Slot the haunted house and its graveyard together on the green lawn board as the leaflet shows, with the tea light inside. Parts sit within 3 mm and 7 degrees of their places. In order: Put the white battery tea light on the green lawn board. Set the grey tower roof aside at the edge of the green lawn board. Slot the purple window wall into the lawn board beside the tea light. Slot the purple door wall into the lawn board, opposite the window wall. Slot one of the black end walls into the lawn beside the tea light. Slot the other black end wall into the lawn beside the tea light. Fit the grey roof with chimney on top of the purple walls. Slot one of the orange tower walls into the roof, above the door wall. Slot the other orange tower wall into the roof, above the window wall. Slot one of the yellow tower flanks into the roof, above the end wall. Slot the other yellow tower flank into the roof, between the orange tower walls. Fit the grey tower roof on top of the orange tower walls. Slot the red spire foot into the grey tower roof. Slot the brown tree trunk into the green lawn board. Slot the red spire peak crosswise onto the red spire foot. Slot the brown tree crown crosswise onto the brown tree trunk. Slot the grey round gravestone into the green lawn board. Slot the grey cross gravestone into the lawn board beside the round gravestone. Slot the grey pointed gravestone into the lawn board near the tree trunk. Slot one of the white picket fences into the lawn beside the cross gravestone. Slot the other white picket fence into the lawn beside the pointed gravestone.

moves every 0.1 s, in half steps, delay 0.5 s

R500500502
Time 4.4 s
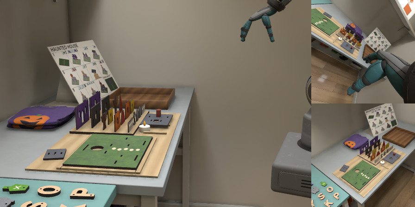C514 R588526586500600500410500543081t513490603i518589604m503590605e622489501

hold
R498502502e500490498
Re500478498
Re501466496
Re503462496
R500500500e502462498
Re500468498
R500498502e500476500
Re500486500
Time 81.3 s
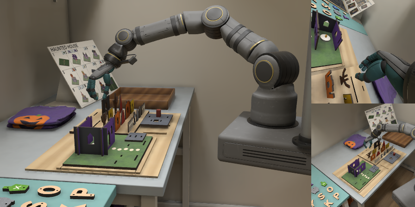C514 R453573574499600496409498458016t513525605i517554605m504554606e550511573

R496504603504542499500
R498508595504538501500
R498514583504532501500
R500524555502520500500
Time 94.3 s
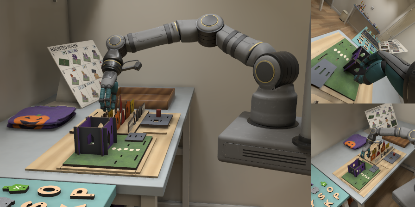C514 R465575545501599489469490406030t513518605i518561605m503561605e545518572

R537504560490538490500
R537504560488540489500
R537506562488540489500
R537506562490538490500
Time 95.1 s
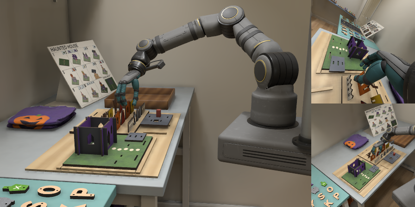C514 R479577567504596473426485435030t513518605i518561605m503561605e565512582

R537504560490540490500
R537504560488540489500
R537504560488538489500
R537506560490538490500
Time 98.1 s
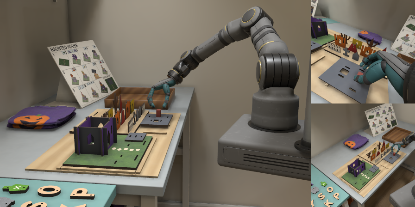C514 R503589605491587451402499518030t513518605i518561605m503561605e585513579

R501500506
hold
hold
hold
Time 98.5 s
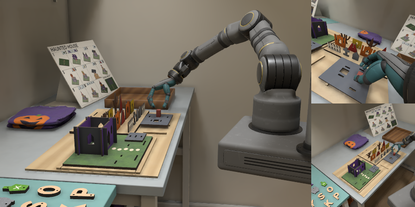C514 R503589605490587451402499518030t513518605i518561605m503561605e583516575

hold
R500514502
R500526502
R498536502
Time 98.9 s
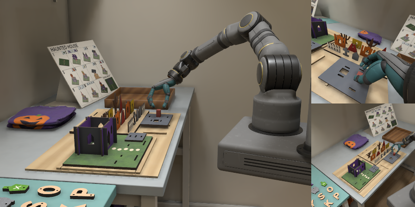C514 R503589606491587451402499518030t513518605i518561605m503561605e582517575

R498534500
R500522500
R500510500
hold
Rt500504500i500498500m500498500
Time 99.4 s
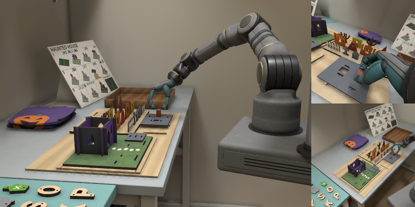C514 R503591606491587451402499518030t513518605i518561605m503561605e582518575

Rt500506500i500495500m500496500
Rt500506500m500496500
Rt500505500i500495500m500496500
Rt500505500i500495500m500496500
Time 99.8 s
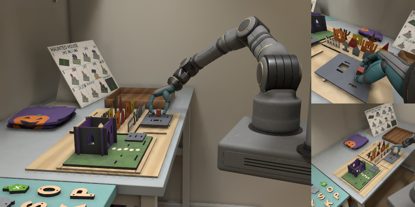C514 R503595606491587451402499518030t513518605i518561605m503561605e581521576

Rt500505500i500495500m500496500
Rt500505500i500495500m500496500
Rt500500499i500499500m500495500
Rt500500499m500498500
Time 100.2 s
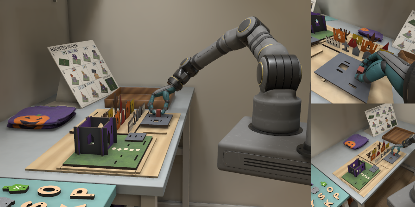C514 R503596606491587451402499518021t513523605i518556605m503557605e581521576

Rt500506498i500496498m500500499
Rt501512497i500494498m500500499
Rt501514496i500492498m500498499
R500496500
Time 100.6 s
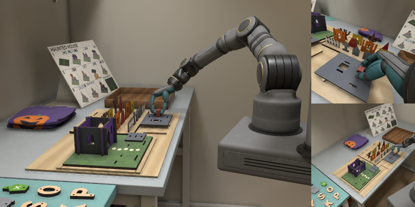C514 R503595606491587451402499518013t513527605i518553606m504553605e581521576

R500488500t501511497m500496499
R500478500
R500472500i499492497
R500472500
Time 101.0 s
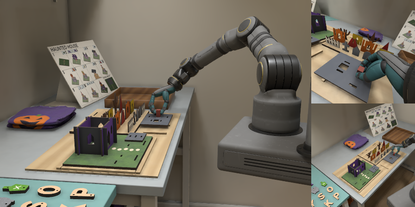C514 R503596606491587451402499518012t513528604i518552605m503553605e581521576

R500480500
hold
hold
hold
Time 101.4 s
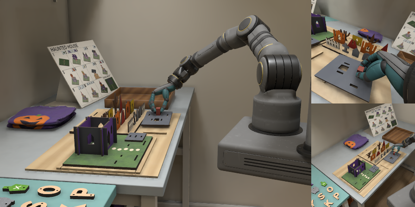C514 R503593606490587451402499518012t513528604i518552606m503553605e581520576

R498482500
R498464498
R494436489
R486420477
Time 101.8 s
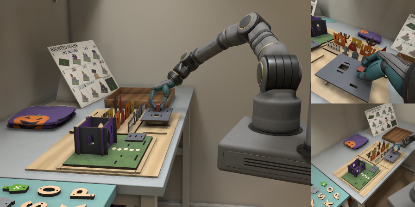C514 R503590606491587451402499518012t513528605i518552605m503552605e582518575

R471416452498500500500
R455428426496500499500
R445452406494500501500
R439472396
R435488394494500501500
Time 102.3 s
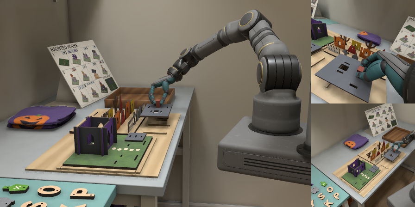C514 R502584606490587451402499518012t513528605i518552605m503552605e582514573

R435492392494500501500
R433494391
R435494392496500501500
R435494392495500503500
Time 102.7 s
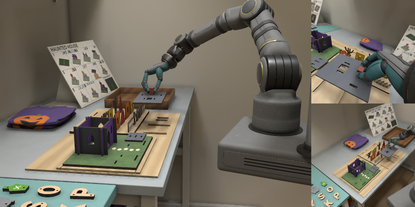C514 R495571594490586450402500519012t513528605i518552605m503552605e581504567

R437494392493500503500
R435492392
R435492392494502501500
R437494392
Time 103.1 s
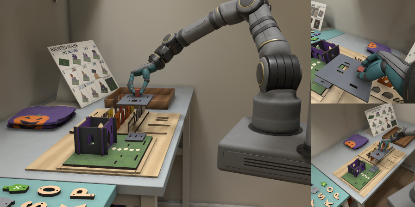C514 R483569574490584447402500519012t513528605i518552605m503552605e577499562

R441496397496500501500
R449504415496500501500
R463514438
R480524468
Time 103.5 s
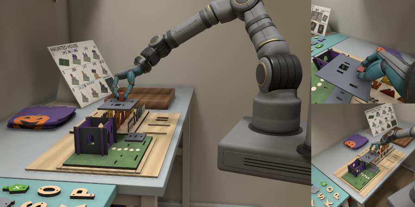C514 R471568553489583445402499518012t513528605i518552605m503552605e570497558

R492526488
R498516500500500502500
hold
R502500502
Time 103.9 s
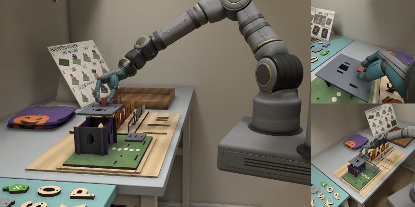C514 R460568534489581442402500519012t513528605i518552605m503552605e561497553

hold
hold
hold
hold
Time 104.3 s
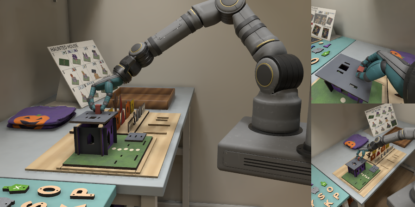C514 R457572530489580442402500519012t513528605i518552605m503552605e558499554

R500500500
R502502502498500500500
R502504502
R500504502
R500504500
R500506500
hold
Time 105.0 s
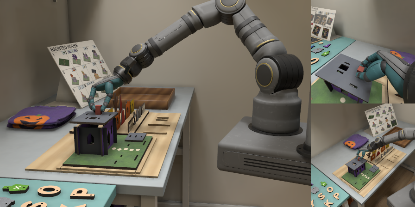C514 R457572530488580442402499519012t513528605i518552605m503552605e558500554

hold
hold
R500500498507500497500
R500502498511500496500t503511497m500496498
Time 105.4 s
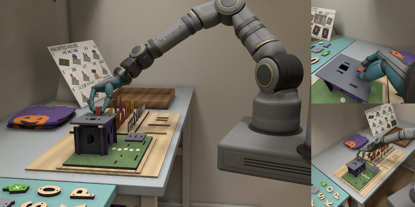C514 R458573530488580441402500519012t513528605i518552605m503552605e558500555

R501502496513500498500
R500502498508500500500t502508498i500494499m500497499
Rt500503499i500498499m500499500
Rt499500500i500501500m500501501
Rt499499500i500501500m500502500
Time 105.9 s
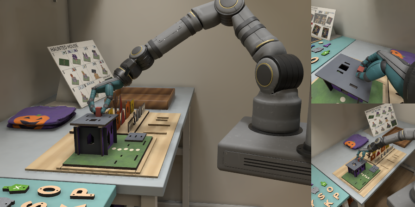C514 R458574530489580442402500519012t513528605i518552605m503552605e558500555

Rt500498500i500502500m500503500
Rt500498500i500503500m500503500
Rt500494500i500506500m500506500
Rt500493500i500507500m500506500
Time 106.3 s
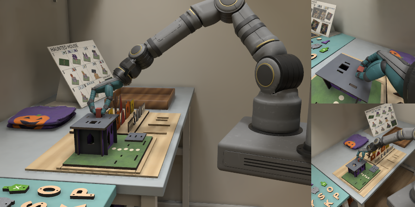C514 R458574530489584447402500519012t513527605i518552606m503552605e557498552

Ri500505500
hold
hold
hold
